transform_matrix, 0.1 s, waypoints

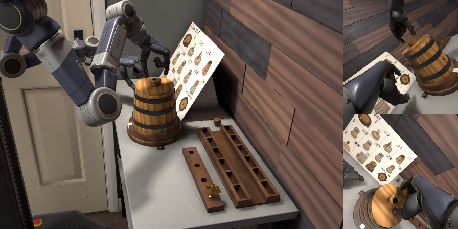R 446 -41 222, 1 -3 -100, 98 18 0, 34, tips 15 13 124, 15 80 125, 6 44 74, -10 41 63, -22 40 58. L 415 109 117, 47 -33 -82, -67 47 -58, 37, tips 15 -11 125, 15 -83 125, 6 -43 74, -10 -40 66, -22 -39 60. Base. Camera 236 -1140 703, 21 84 -50, 97 -22 3
right matrix: -0.181 0.983 0.009 0.446 0.983 0.182 -0.031 -0.041 -0.032 0.003 -0.999 0.222; gripper: 0.034; thumb: 0.015 0.013 0.124; index: 0.015 0.080 0.125; middle: 0.006 0.044 0.074; ring: -0.010 0.041 0.063; little: -0.022 0.040 0.058
left matrix: -0.571 -0.671 0.473 0.415 -0.821 0.467 -0.329 0.109 0.000 -0.576 -0.817 0.117; gripper: 0.037; thumb: 0.015 -0.011 0.125; index: 0.015 -0.083 0.125; middle: 0.006 -0.043 0.074; ring: -0.010 -0.040 0.066; little: -0.022 -0.039 0.060
base: 0.000 0.000 0.000

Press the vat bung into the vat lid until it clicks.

right matrix: -0.181 0.983 0.006 0.489 0.983 0.181 -0.019 -0.042 -0.020 0.003 -1.000 0.236; gripper: 0.019; thumb: 0.015 0.022 0.124; index: 0.016 0.073 0.125; middle: 0.006 0.044 0.073; ring: -0.010 0.041 0.066; little: -0.021 0.039 0.059
left matrix: -0.571 -0.671 0.473 0.415 -0.821 0.467 -0.329 0.108 0.000 -0.576 -0.818 0.117; middle: 0.006 -0.043 0.075; little: -0.021 -0.039 0.059
